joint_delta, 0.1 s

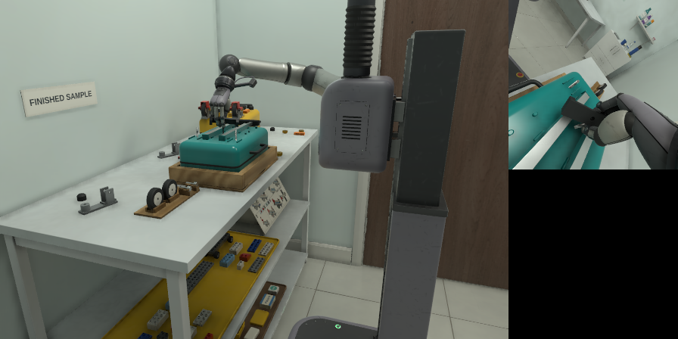R joints 104 60 87 96 -53 -77 -56, 469 -145 924, 3 -1 -100, -2 100 -1, 0, tips 13 33 103, 19 46 104, 5 42 104, -8 36 46. Torso joints 642. Base. Camera -35 922 1153, 33 -89 -31, -94 -35 -1

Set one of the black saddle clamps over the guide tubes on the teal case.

R499500500500500500500504t500497500i500503500m500504500r500500500
